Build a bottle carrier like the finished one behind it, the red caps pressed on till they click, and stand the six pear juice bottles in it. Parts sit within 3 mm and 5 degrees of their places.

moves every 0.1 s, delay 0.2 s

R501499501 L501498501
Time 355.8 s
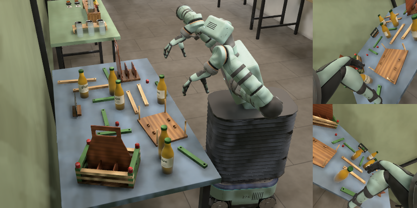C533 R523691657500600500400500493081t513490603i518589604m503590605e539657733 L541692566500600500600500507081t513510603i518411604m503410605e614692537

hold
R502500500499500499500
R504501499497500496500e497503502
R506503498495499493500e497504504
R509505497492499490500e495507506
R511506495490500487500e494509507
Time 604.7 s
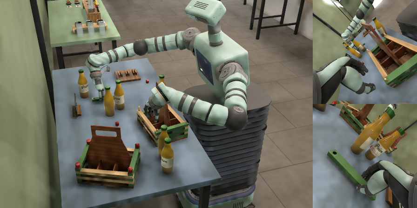C533 R422750651500600500528500404015t514524604i518551606m503551605e476700707 L494715552500600500553500415034t513484605i518438606m504437606e571685507

R505452498500498500500
R506449497500498500500
R509448495500498500500
R513450492500497500500
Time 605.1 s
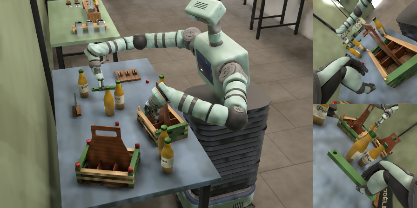C533 R423732651500600500530500405015t514524604i517551606m503551605e475692710 L494715552500600500553500415034t513484605i518438606m504437606e572685507

R519452489500497499500e500476499
R524456485e500477500
R530465480499498500500e501484501
R536475476499497500500
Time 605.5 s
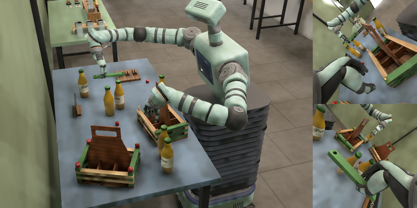C533 R431709645500600501533501406015t514524604i517551606m503551605e475678712 L494715552500600500553500415034t513484605i518438606m504437606e571685507

R540486474
R542497472500498499500
R542506471500497499500
R542511471
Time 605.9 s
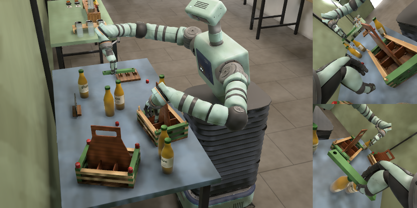C533 R448702634500600500537501407015t514524604i517551606m503551605e476676713 L494715552500600500553500415034t513484605i518438606m504437606e571684507

R542514472499498499500
R541516473499497500500
R540517473499497500500
R539517474500498499500
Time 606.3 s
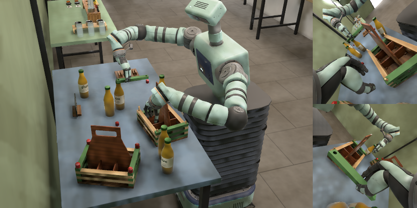C533 R463707622500600500540500408015t514524604i517551606m503551605e475678711 L494715551500600500553500415034t513484605i518438606m504437606e571684507

R535518477500498499500
R530519480499498500500e498509484
R524519485
R518518489499499500500
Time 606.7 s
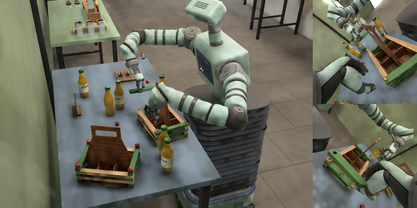C533 R479716611500600501543501410015t514524604i517551606m503551605e474682703 L494715551500600500553500415034t513484605i518438606m504437606e571684507

R512518494
R507516497500499500500
R503509500
hold
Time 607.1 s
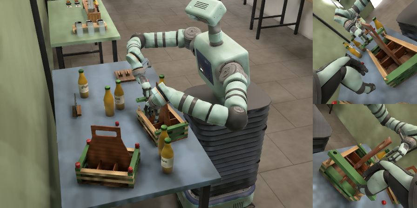C533 R486725606500600500544500410015t514524604i517551606m503551605e473687699 L494715551500600500553500415034t513484605i518438606m504437606e571684507

hold
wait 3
R500498501
hold
hold
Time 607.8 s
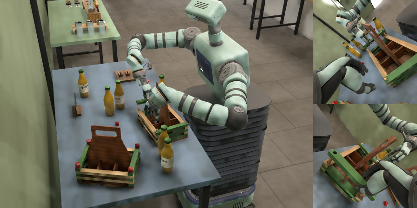C533 R486726606500600500544500410015t514524604i517551606m503551605e474688698 L494715551500600500553500415034t513484605i518438606m504437606e571685507

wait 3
R501501501500498497500
R501505501500497495500
R500508501
R500510501
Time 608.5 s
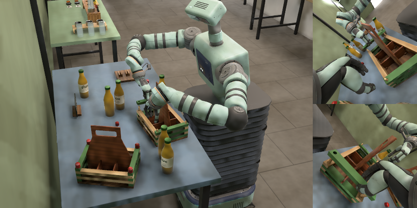C533 R486727606503600500546499411015t514524604i517551606m503551605e474689698 L494715551500600500553500415034t513484605i518438606m504437606e571684507

R501506501
hold
hold
hold
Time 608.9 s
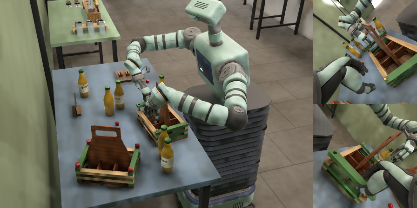C533 R486730606504600500547498412015t514524604i517551606m503551605e474692698 L494715551500600500553500415034t513484605i518438606m504437606e571685507

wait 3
R501505502
R501510502
R500511501
R500509501
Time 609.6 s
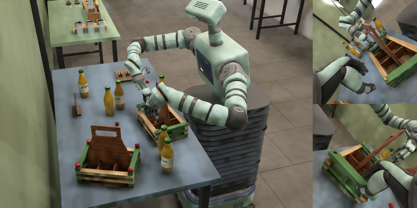C533 R486732606504600500547498412015t514524604i517551606m503551605e474693698 L494715551500600500553500415034t513484605i518438606m504437606e571684507

R501504501
hold
hold
hold
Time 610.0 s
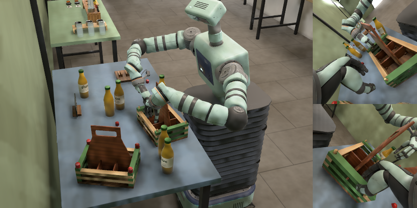C533 R486736606504600500547498412015t514524604i517551606m503551605e475695698 L494715551500600500553500415034t513484605i518438606m504437606e571684507

Rt501508498i500495499m500497499
Rt499500500i500499500m500499500
Rt500499500i500501500m500501500
Rt500499500i500502500m500502500
Rt500499500i500502500m500503500
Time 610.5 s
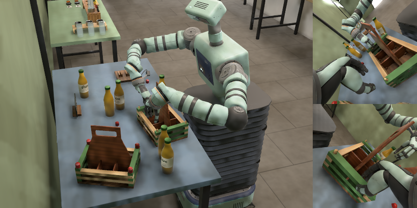C533 R486736606504600500547498412017t513522604i518552606m503552606e475695698 L494715551500600500553500415034t513484605i518438606m504437606e571684507

Rt500498500i500503500m500503500
Rt500492500i500510499m500509500
Rt500493500i500509499
Rt499496500
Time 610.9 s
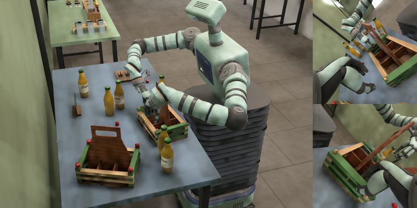C533 R486736606504600500547498412022t513521604i518555606m503555606e475695698 L494715551500600500553500415034t513484605i518438606m504437606e571685507

Rt499500500i500502500
R501496501
R500489502t500501500i500499500
R499482504500501500500
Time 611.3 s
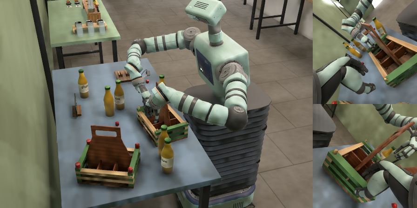C533 R486735606504600500547498412034t513516604i518563605m503562606e474695698 L494715551500600500553500415034t513484605i518438606m504437606e571685507

R497481513500505500500
R493485525500510500500
R488491537499514500500
R485496545500517500500
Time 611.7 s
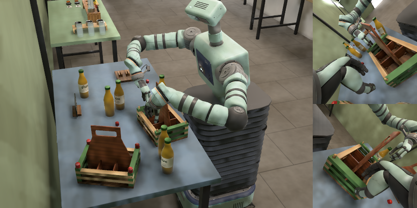C533 R485729610504600500542498409034t513516604i518562605m503562606e474691701 L494715551500600500553500415034t513484605i518438606m504437606e571684507

R483499549500518500500
R483500550500518500500
R482501550501518500500
R481502549501518500500
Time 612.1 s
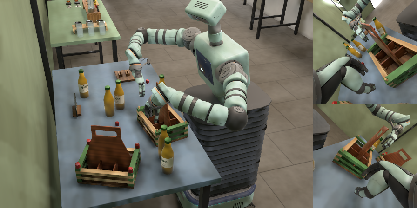C533 R478728629504600498517498402034t513516604i518562605m503562606e479688722 L494715552500600500553500415034t513484605i518438606m504437606e571685507

R479503548501518500500
R477503547501519500500
R474503545501519501500
R470503542501518501500
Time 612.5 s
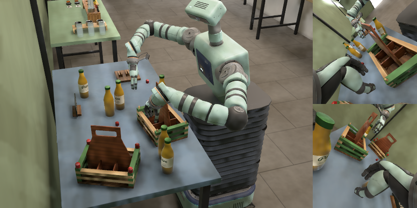C533 R468730651503600498489498401034t513516604i518562605m503562606e490683742 L494715552500600500553500415034t513484605i518438606m504437606e571685507

R467503539501518500500
R464502536501519500500
R460502533501519501500
R458503530500518501500
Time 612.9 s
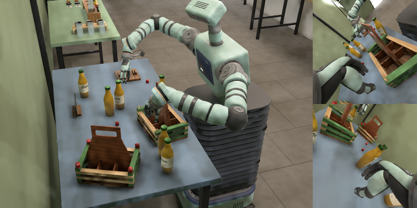C533 R454731669503600498461499408034t513516604i518562605m503562606e500678752 L494715552500600500553500415034t513484605i518438606m504437606e571685507

R456503526501518501500
R454502521501519501500
R452502516501519501500e483507485
R450502514501519501500
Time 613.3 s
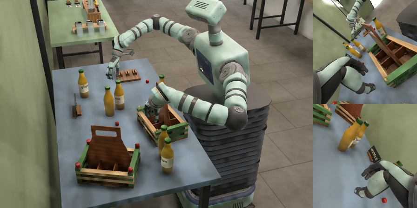C533 R435733681502600498437500422034t513516604i518562605m503562606e500679753 L494715552500600500553500415034t513484605i518438606m504437606e571685507

R449502512501519501500
R450503511501518501500
R453504510501517501500
R457504509501517502500
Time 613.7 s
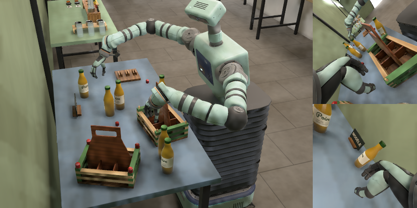C533 R413735688502600498418500443034t513516604i518562605m503562606e493682745 L494715552500600500553500415034t513484605i518438606m504437606e571685507

R462506507501515502500
R468508506501512501500
R477510504501510501500
R486512501501508501500
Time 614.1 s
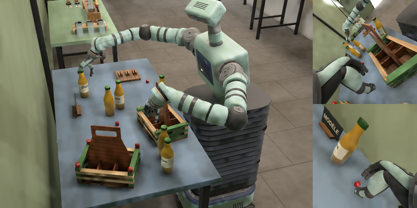C533 R394738693501600499407500464034t513516604i518562605m503562606e484687733 L494715552500600500553500415034t513484605i518438606m504437606e571685507

R494507499
hold
hold
hold
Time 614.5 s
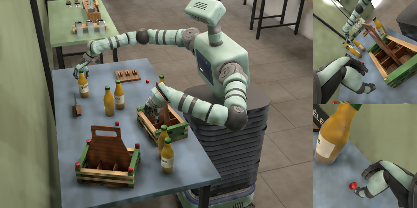C533 R389742694501600499404500472034t513516604i518562605m503562606e480690725 L494715552500600500553500415034t513484605i518438606m504437606e571685507

hold
hold
R501498499
R502498498
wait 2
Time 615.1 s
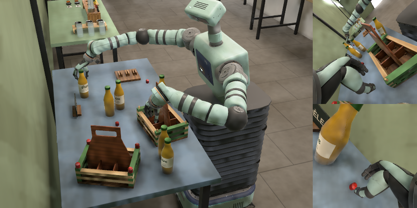C533 R389742693500600500404500472034t513516604i518562605m503562606e480690725 L494715552500600500553500415034t513484605i518438606m504437606e571685507

hold
hold
hold
hold
hold
hold
R502498501
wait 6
R501506502
R501513503501501500500
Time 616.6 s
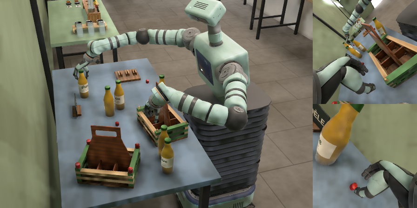C533 R389742693500600500404500472034t513516604i518562605m503562606e480690725 L494715552500600500553500415034t513484605i518438606m504437606e571685507

R502516502
R502517501
R502513501
R502507500
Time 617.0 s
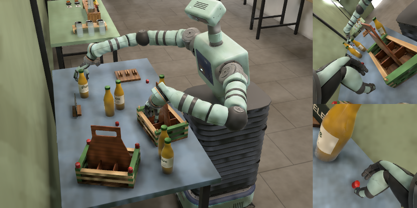C533 R389747694500600500404500473034t513516604i518562605m503562606e480693724 L494715552500600500553500415034t513484605i518438606m504437606e571685507

R502503500
hold
hold
hold
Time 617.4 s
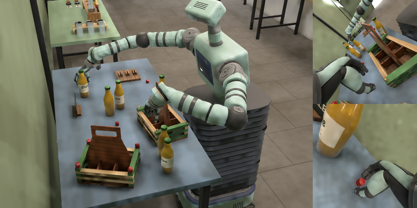C533 R389752694500600500404500473034t513516604i518562605m503562606e480695724 L494715552500600500553500415034t513484605i518438606m504437606e571685507

Rt501508501i500496501m500495501
hold
Rt501509500m500495500
Ri500494500m500493499
Ri500494499
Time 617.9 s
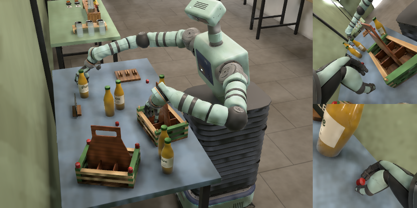C533 R389752694500600500404500473024t513522605i518559606m503558607e480695724 L494715552500600500553500415034t513484605i518438606m504437606e571685507

hold
hold
Ri500496500
Rt499502500i500495500
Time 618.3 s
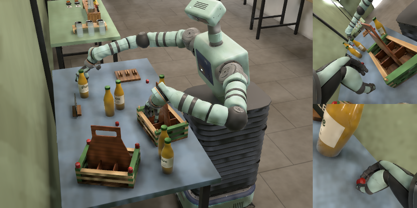C533 R389752694500600500404500473015t514526605i518554606m503552606e480695724 L494715552500600500553500415034t513484605i518438606m504437606e571685507

Ri500494499
Rt499504499
Ri500499499
R501496500i500502500
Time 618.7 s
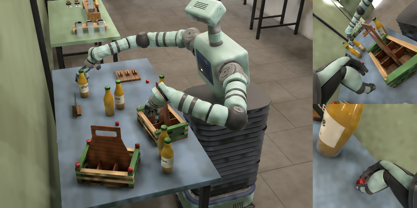C533 R389752694500600500404500473015t513525605i518551606m503552606e480695724 L494715552500600500553500415034t513484605i518438606m504437606e571685507

R501488500500499500500
R503478500500498500500
R507467498500495501500t499500500i499498499m501500499
R513459496500493501500t500499500i499496499m501499499e504479514
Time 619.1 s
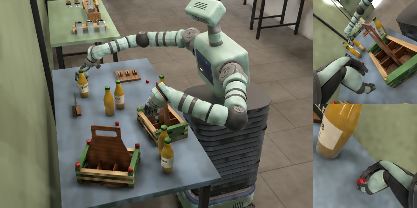C533 R389749694500600501404501472014t512527604i518554606m503553606e480694724 L494715552500600500553500415034t513484605i518438606m504437606e571685507

R524458493500492500500m502499499
R535461490499491499500i500495498m501498499
R543470488499490499500t501503500
R548478486500490499500t501505499i501498499m499500500
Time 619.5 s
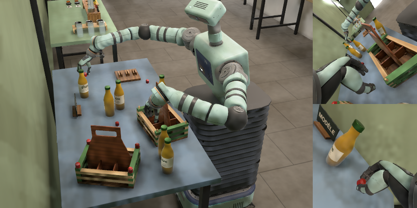C533 R396733691499600501407500462015t512525605i517552605m504552605e483686732 L494715552500600500553500415034t513484605i518438606m504437606e572684507

R551485484500490499500
R552490483500490499500
R552494482499490499500
R551495479499490499500
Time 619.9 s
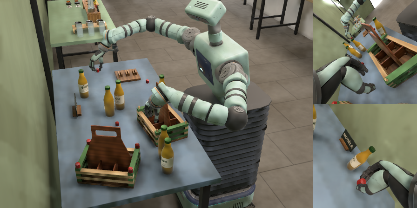C533 R417724685499600501414499449014t512526605i518551605m504552605e492678744 L494715552501600500553500415034t513484605i518438606m504437606e571685507

R550495476500490499500
R548495473500490498500
R546495469499490498500
R543495466499490499500
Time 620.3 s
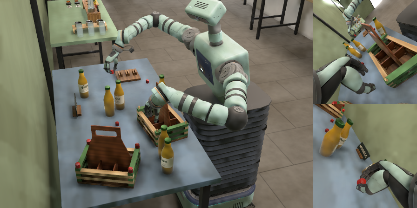C533 R438722675499600501422500437014t513526605i518551605m504552605e499674751 L494715552500600500553500415034t513484605i518438606m504437606e571685507

R539494462500490499500e486501487
R535494458500490499500e480502481
R531495455500490499500
R526495453499490500500
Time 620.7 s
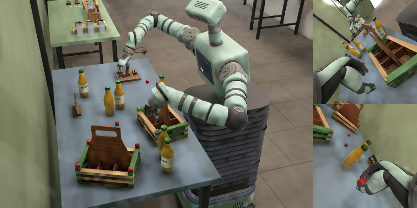C533 R458720657500600501434500425014t513526605i518551605m504552605e494673746 L494715552500600500553500415034t513484605i518438606m504437606e571685507

R522495451499490500500
R519494450500490500500
R516494449500490500500
R515496449499491500500
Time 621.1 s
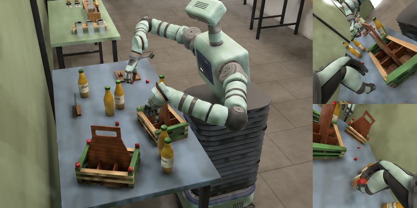C533 R466719639500600501444500417014t513526605i518551605m504552605e485675735 L494715552501600500553500415034t513484605i518438606m504437606e571685507

R514497452499491500500
R513498456499492500500
R511500462499493500500
R509502468499494500500
